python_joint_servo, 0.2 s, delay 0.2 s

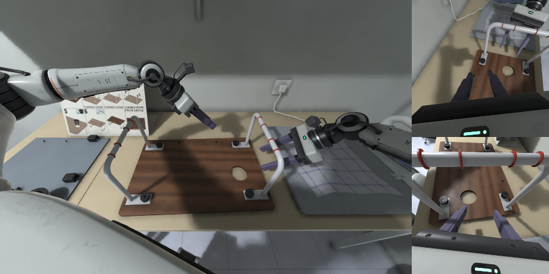R joints 86 34 -101 73 -48 60 -76, 531 -58 71, -10 66 -74, 99 15 0, 80. L joints 96 61 -96 105 -79 50 -2, 543 177 167, 38 -52 -77, -71 -70 12, 45. Torso joints 271. Base. Head 22 45. Camera 146 31 503, 66 27 -70, 38 -93 0
right.servo_j([1.501, 0.592, -1.757, 1.271, -0.832, 1.044, -1.322])
right.gripper.move(0.080)
left.servo_j([1.680, 1.070, -1.676, 1.838, -1.373, 0.866, -0.039])
left.gripper.move(0.045)
torso.move(0.271)
base.move(0.000, 0.000, 0.000)
head.move(0.385, 0.778)

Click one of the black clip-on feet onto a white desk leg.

right.servo_j([1.502, 0.592, -1.757, 1.272, -0.833, 1.043, -1.321])
left.servo_j([1.818, 1.282, -1.644, 2.038, -1.475, 1.021, 0.371])
head.move(0.384, 0.778)
